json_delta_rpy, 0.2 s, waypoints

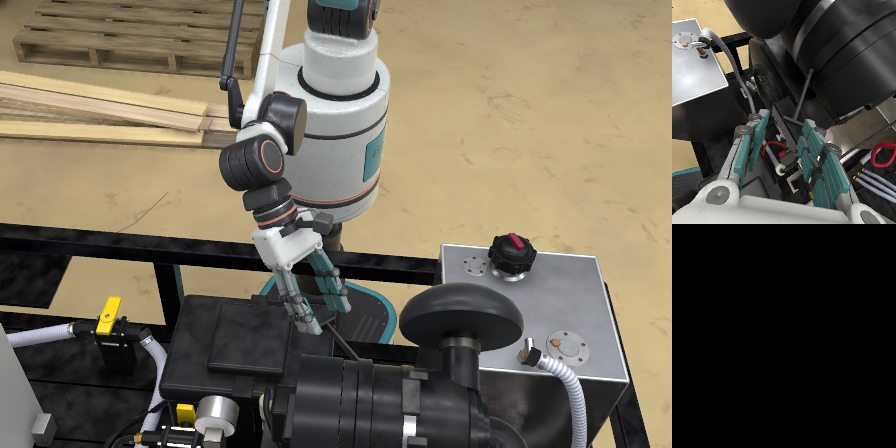R 273 -637 1175, 56 -22 -80, -36 -93 1, 50. Camera 528 -1264 2039, -25 66 -71, 92 40 5

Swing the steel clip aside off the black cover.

{"arm": {"position": {"x": -13.8, "y": 5.9, "z": 16.9}, "rotation": {"roll": 0.4, "pitch": -0.1, "yaw": 0.4}, "grip": 0.44}}
